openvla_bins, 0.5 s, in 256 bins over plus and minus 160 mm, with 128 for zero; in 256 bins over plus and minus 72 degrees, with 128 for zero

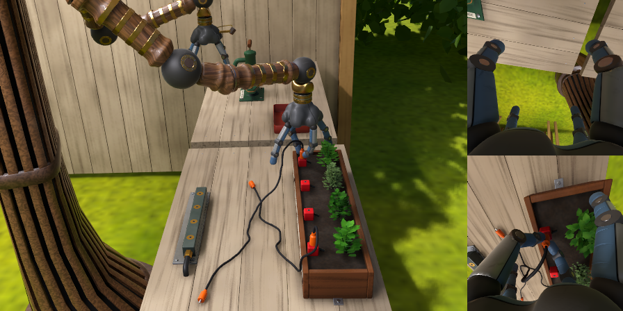R 230 -14 1762, 5 90 44, 51 36 -78, 10, tips 0 -13 178, 116 0 177, 1 17 178, -116 0 176. L -104 -369 2192, 6 89 46, 78 25 -58, 195, tips 0 110 179, 110 0 179, 0 -110 179, -110 0 179. Base. Camera 1731, -6 -89 -46

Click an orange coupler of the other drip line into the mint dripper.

128 130 129 128 128 128 17 128 98 152 128 128 128 128 170 165 128 128 128 127 128 128 128 128 128 255 128 128 128 128 128 128 128 128 128 128 128 128 128 128 128
